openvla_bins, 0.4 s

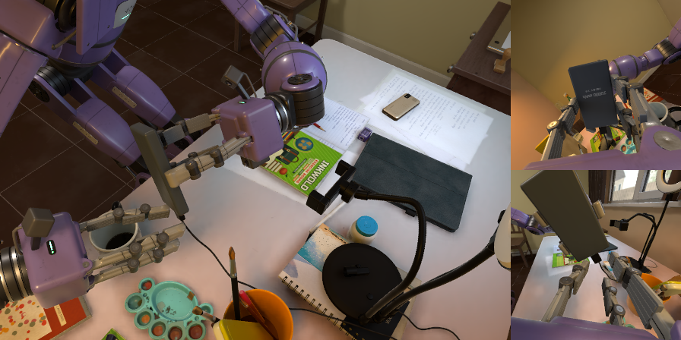R -136 81 504, 83 -23 51, 46 80 -39, 39. L -117 -5 480, -79 45 -42, -56 -25 79, 65. Camera 1406, 6 -62 -78

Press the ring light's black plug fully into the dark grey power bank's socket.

93 137 102 128 128 128 80 127 129 135 133 138 124 110
